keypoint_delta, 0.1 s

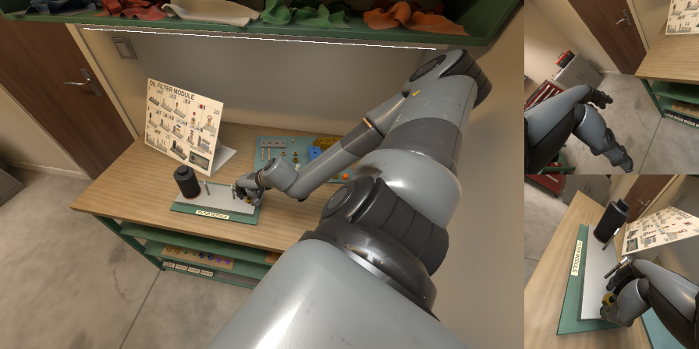R -49 573 402, -1 100 0, -77 -1 63, 30, tips 18 25 123, 26 71 125, 6 71 125, -13 40 67. L -548 369 48, 0 100 0, 74 0 -67, 96, tips 17 13 122, 29 -106 123, 6 -107 125, -18 -107 121. Base. Head -48 48. Camera 623, 0 74 67, 100 0 0

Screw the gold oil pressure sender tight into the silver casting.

R502505500503499497497499503t498496501i499494500m500494500r500500500 L500500500 B500500500
